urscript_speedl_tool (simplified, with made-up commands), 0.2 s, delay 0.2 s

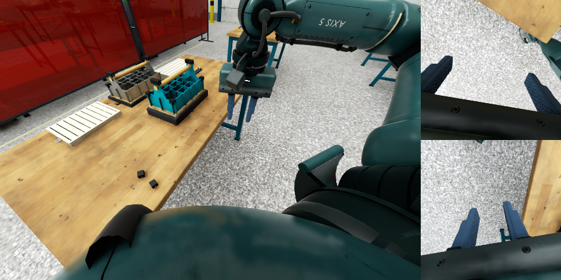R 77 243 308, 0 100 0, -98 0 22, 37. L -496 243 -22, 0 100 1, 98 0 -22, 110. Base. Head -26 48. Camera 507, 0 74 67, 100 0 0

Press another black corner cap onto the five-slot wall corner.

right: speedl(in_tool([0.000, 0.000, 0.000, 0.00, 0.00, 0.00]), a=5)
right: rq_move(169)
left: speedl(in_tool([0.000, 0.000, 0.000, 0.00, 0.00, 0.00]), a=5)
left: rq_move(0)
set_base([0.074, -0.093, 0.35])
set_head([0.00, 0.00])
